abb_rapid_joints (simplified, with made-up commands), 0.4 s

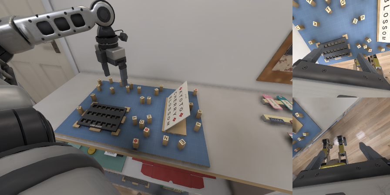R joints 125 52 -90 127 -56 99 -102, 289 -170 264, 0 0 -100, 0 -100 0, 110. L joints 153 80 -139 112 104 -99 24, 352 393 197, 0 0 -100, -8 -100 0, 105. Torso joints 349. Base. Head 37 40. Camera 108 51 432, 61 46 -65, 60 -80 0
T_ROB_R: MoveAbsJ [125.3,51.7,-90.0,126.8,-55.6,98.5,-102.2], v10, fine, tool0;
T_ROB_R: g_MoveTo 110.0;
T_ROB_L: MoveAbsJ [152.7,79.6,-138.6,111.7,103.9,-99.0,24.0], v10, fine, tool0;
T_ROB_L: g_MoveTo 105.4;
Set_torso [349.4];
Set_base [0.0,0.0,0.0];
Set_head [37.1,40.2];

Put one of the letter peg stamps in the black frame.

T_ROB_R: MoveAbsJ [125.4,51.7,-89.9,126.7,-55.5,98.7,-102.2], v10, fine, tool0;
T_ROB_L: MoveAbsJ [135.7,64.5,-125.2,111.9,110.2,-92.0,19.8], v300, fine, tool0;
T_ROB_L: g_MoveTo 36.4;
Set_torso [348.4];
